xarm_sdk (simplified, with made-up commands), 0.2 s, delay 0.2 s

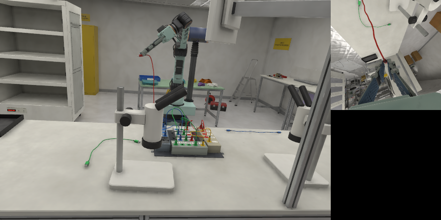R 594 -278 544, 23 -73 -64, 97 19 14, 12. Base. Camera 1754 -259 606, -95 10 -31, 8 99 8
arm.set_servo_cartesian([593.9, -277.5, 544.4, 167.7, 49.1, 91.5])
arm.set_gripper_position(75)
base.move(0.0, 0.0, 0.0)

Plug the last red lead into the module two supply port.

arm.set_servo_cartesian([585.5, -249.7, 566.2, 163.8, 44.6, 90.6])
arm.set_gripper_position(0)
base.move(0.0, -0.2, 0.0)
